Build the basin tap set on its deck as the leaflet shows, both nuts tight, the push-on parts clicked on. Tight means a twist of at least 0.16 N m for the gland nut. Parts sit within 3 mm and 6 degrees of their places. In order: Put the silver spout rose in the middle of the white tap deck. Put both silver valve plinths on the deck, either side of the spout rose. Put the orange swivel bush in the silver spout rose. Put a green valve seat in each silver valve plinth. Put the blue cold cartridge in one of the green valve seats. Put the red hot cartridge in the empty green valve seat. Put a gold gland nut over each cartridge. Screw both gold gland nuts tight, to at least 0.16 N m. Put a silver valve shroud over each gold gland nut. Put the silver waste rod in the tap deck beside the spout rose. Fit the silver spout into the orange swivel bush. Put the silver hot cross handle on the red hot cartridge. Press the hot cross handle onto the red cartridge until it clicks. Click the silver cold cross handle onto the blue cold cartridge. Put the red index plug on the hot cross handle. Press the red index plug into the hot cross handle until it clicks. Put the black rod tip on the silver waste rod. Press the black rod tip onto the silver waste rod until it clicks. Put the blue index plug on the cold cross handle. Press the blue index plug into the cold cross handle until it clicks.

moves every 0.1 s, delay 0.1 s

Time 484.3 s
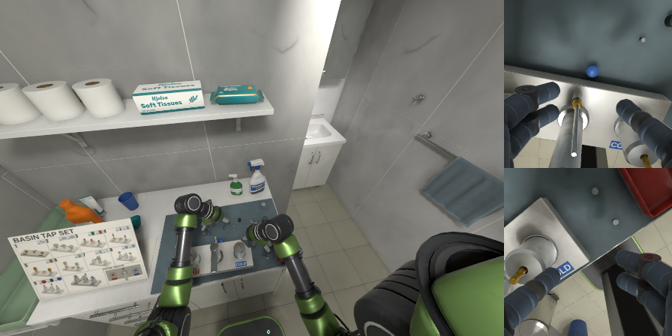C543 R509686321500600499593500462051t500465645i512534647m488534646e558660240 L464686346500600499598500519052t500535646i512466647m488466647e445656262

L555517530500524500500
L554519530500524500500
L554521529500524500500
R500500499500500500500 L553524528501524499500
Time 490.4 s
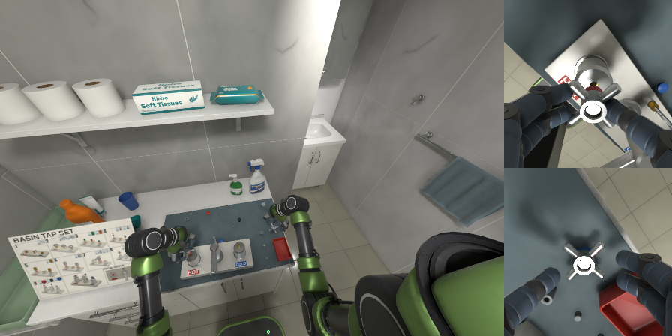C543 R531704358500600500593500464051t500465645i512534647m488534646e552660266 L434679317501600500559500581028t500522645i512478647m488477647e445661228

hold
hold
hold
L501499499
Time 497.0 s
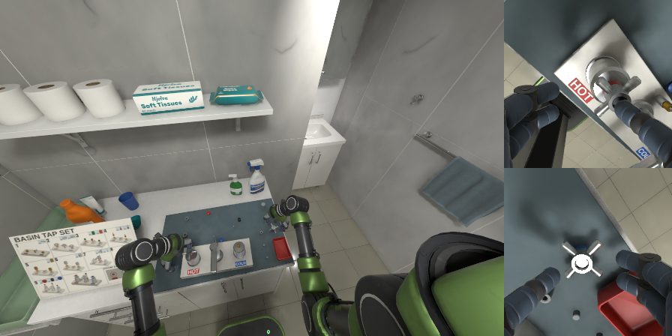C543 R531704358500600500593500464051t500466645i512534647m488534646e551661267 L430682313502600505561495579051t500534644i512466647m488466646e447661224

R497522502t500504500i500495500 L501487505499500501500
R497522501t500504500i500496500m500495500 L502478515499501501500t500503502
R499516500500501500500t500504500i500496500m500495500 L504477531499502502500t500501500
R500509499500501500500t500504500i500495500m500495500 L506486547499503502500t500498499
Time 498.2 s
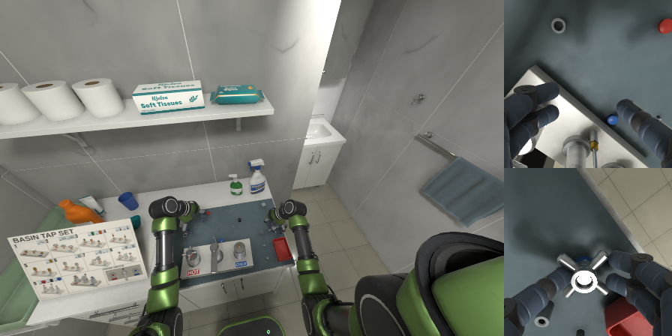C543 R531712358501600500592499461031t500476645i512526646m488522646e552661265 L435688354500600499567501574053t500535646i512466647m488466646e439656262

R487475490500502500500t500504499i500496500 L507537562500504501500
R475464482500504500500t500505498i500495499m500497499 L506539561500504501500
R464457473500505500500t500506498m500496499 L505538553500503501500
R457455468500507500500t500507498i500494498 L504534541500502501500
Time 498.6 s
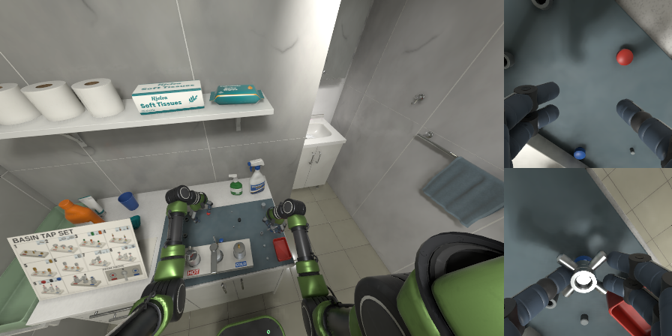C543 R526704354501600500591499458029t500477644i512525646m488521646e551661261 L437700374498600497570503571053t500535646i512466647m488466646e437648279

R454456465500507501500t500507498i500492498m500494499 L503526525501502501500
R453458463500507501500t500508498m500494498 L501515513
R452461462500507501500
R451463462500507501500t500509498i500491498m500494498
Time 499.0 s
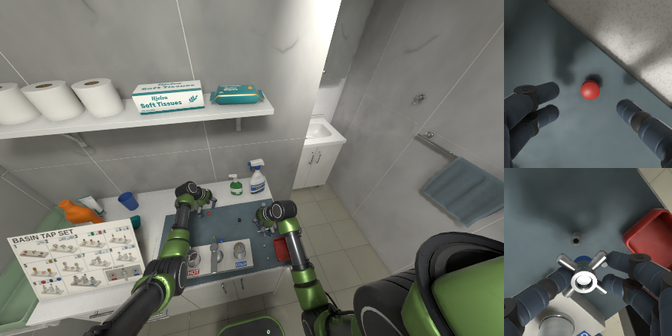C543 R512690344501600500588499452028t500478644i512525646m488520646e551661256 L438708383497600497572504569053t500535646i512466647m488466646e438643286

R449465462500507501500
R448468461500507500500
R452478465499507500500
R462492471499506501500
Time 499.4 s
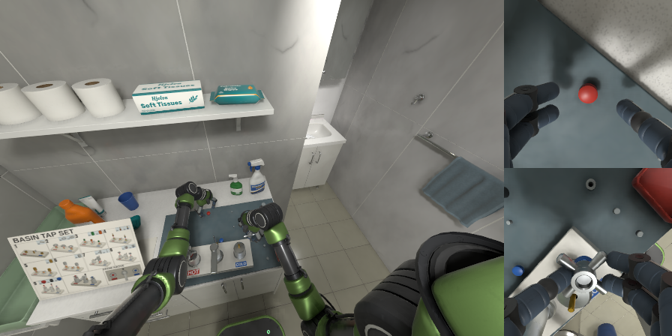C543 R496680332501600500583499445027t500478645i512525646m488520646e550661256 L438708383497600498572503569053t500535646i512466647m488466646e437643286

R475501481
R487504489500502501500
hold
hold
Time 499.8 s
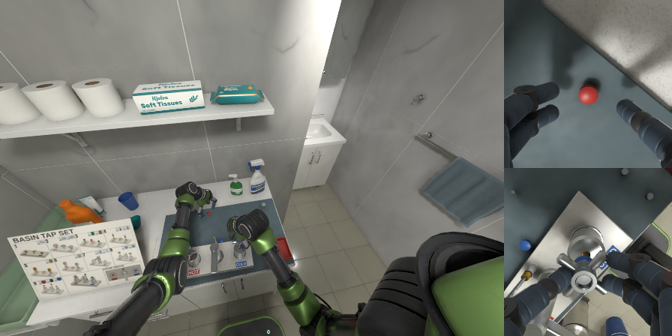C543 R488679326501600500581499441027t500478645i512525646m488520646e550661256 L438708383497600498572503569053t500535646i512466647m488466646e438644286

hold
hold
R501501499499499500500 Lt500495500i500505500m500505501
R502502500496498500500
R503504500495498499500 Lt500495500i500505500m500505500
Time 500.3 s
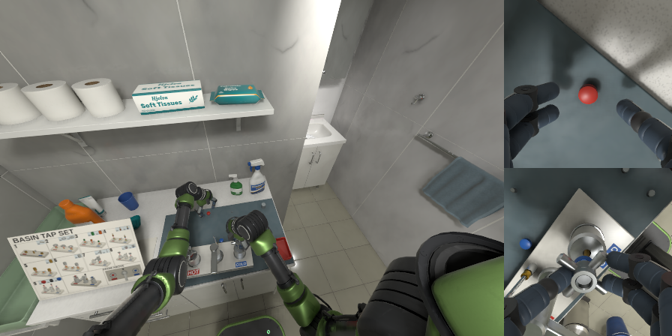C543 R487680326500600499581499442027t500478645i512525646m488520646e550661256 L438708383497600498572503569049t500534646i512468647m488468647e438644286

R503505500 Lt500494500i500505500m500505500
R501507500498499500500 Lt500498500i500501500m500502500
R501507499 Lt500495499i500504499m500504499
R501507499 Lt500498500i500503500m500503500
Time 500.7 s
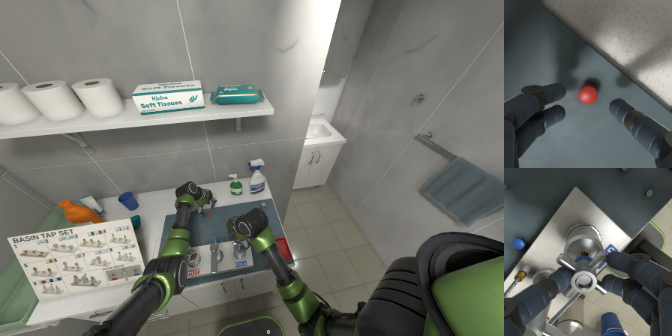C543 R488682326501600495582496443027t500478645i512525646m488520646e550661257 L438708383497600498572503569039t500528646i512472647m488472647e438644286

R501507498 Lt500495499i500504499m500503499
R500507499 Lt500499500i500501500m500501500
R500507499
R500507499
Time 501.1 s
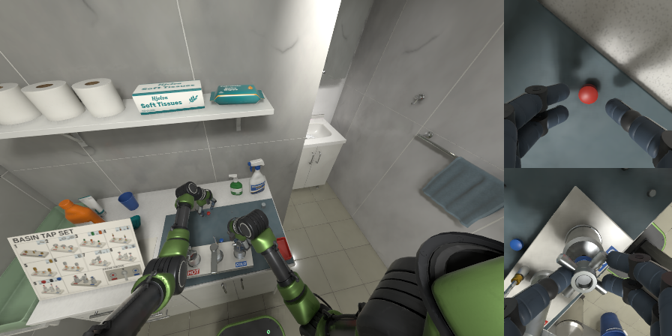C543 R488684326501600495582497443027t500478645i512525646m488520646e550661256 L438708383497600498572503569033t500525645i512475646m488475646e437644286

R500506499 Lt500501500
hold
hold
hold
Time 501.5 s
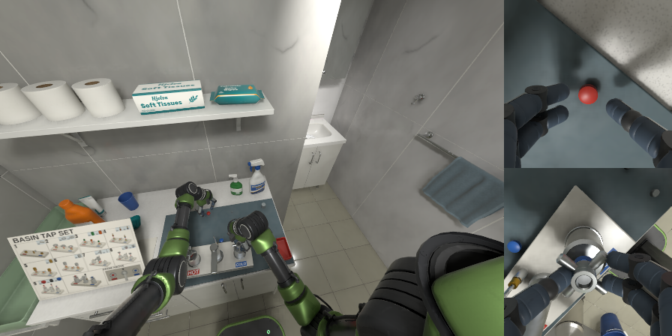C543 R488686326501600495582497443027t500478645i512525646m488520646e551661255 L438708383497600498572503569034t500526645i512475646m488475646e437644286

Rt500516494i500484495m500489497
R501501499t500529485i500474490m500478492
R501500499500500499500t500538477i500466485m500471487
R500500499499500498500i500466484m500471486
R499501499498500497500i500464484m500470486
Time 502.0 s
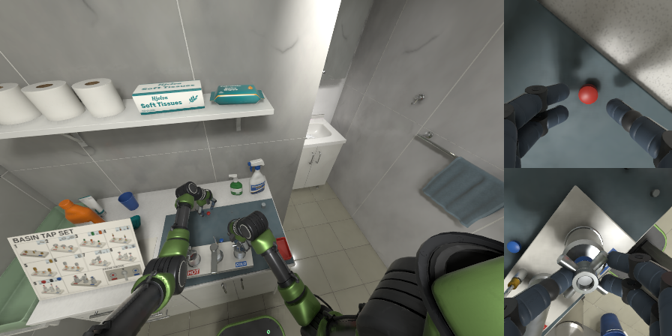C543 R488686326501600495582496443024t500481643i512525646m488519646e551661256 L438708383497600498572503569034t500526645i512475646m488475646e437644286

R499503499t500535480
R500505499
R501507499
R501509499
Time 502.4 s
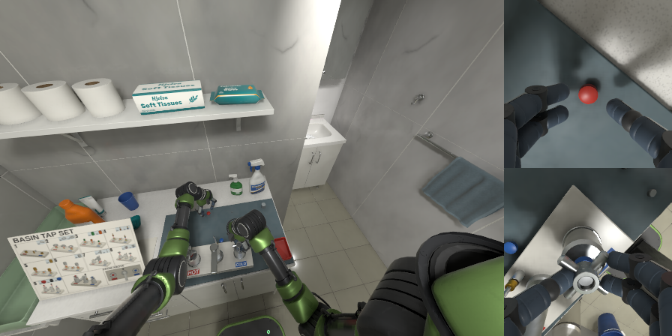C543 R488686326503600493582493443024t500481643i512525646m488519646e550661257 L438708383497600498572503569034t500526645i512475646m488475646e437643286

R501512499
R501513499
R501514499t500535479i500466485m500469485
R501514499
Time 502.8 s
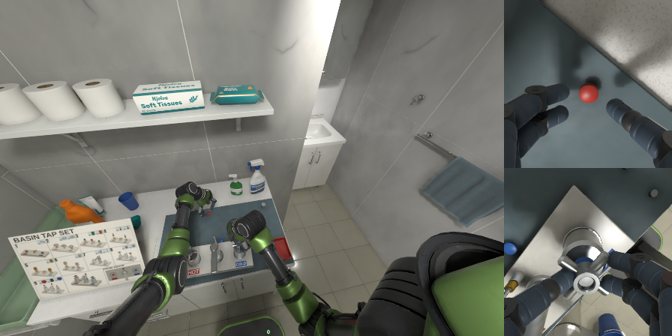C543 R488687327503600494582494443024t500481643i512526646m488519646e549661258 L438708384497600498572503569034t500526645i512475646m488475646e437643287

R500500500500500500500
hold
R500500499500500500500
hold
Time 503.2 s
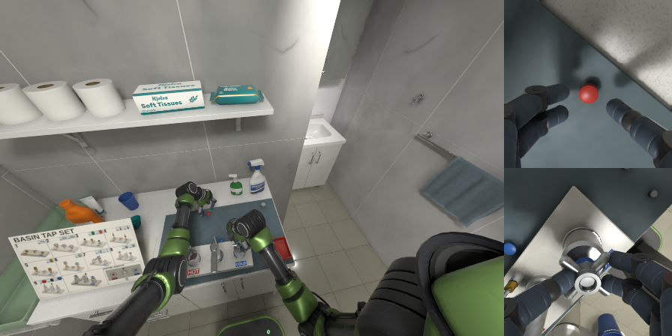C543 R488687327504600493582493443024t500482642i512527646m488519646e549661258 L438708384497600498572503569034t500526645i512475646m488475646e437643287

hold
hold
R501500498500500500500t500529484i500469488m500473488 L501506498t500498500i500502500m500502500
R501499498t500513495i500486497m500488496 L501513499t500496500i500504500m500504500
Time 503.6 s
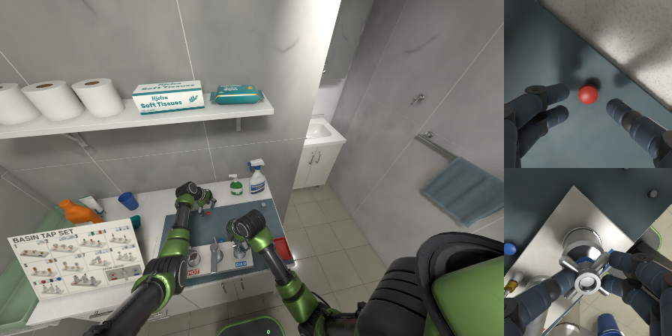C543 R488687327504600493582493443024t500482642i512527646m488519646e549661257 L438708383497600498572503569034t500526645i512475646m488475646e437644286

Rt500499500i500501500m500501500 L501516499t500496500
R501497499t500499500i500502500m500502500 L500514499t500496500i500504500m500504500
R501488499t500498500i500503500m500503500 Lt500496500i500504500m500504500
R500478502501499500500t500498500i500504500m500504500 Lt500496500i500504500m500504500
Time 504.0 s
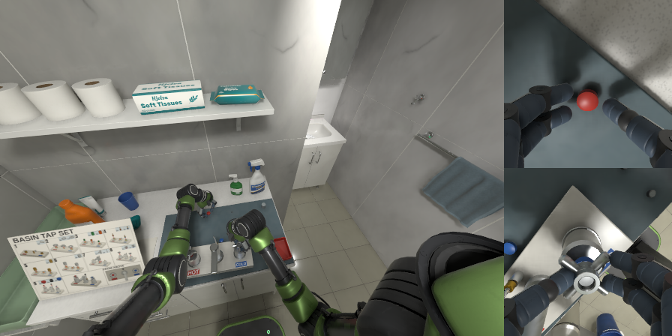C543 R488686326504600493582493444028t500479643i512528647m488521646e549661257 L438712383497600498572503569026t500522645i512479646m488479646e438643287

R498474518501497500500t500489501i500509500m500513500 Lt500496500i500504500m500504500
R496479537501494500500t500487502i500506500 L501500498t500496500i500504500m500504500
R494493553501492500500i500503500 Lt500496500i500504500m500504500
R494507561502491500500m500505500 Lt500496500i500504500m500504500
